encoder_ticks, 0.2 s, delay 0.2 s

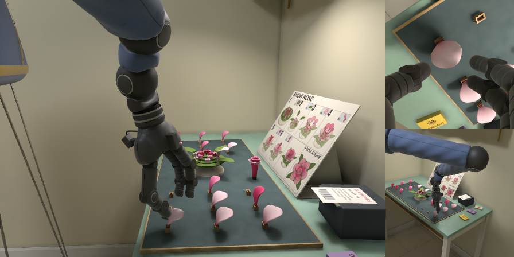R joints 82 73 -114 126 -53 -30 93, 546 -418 895, 24 2 -97, 72 66 19, 50, tips 0 -37 177, 15 36 178, -15 35 178. Torso joints 864. Base. Camera 435 -926 1174, 28 93 -23, 96 -29 -2
2979,2878,746,3484,1445,1707,3102,50,0,-37,177,15,36,178,-15,35,178,864,0,0,2048

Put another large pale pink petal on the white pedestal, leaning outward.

2966,2871,744,3475,1455,1698,3096,54,0,-39,177,15,38,178,-15,37,178,864,0,0,2048
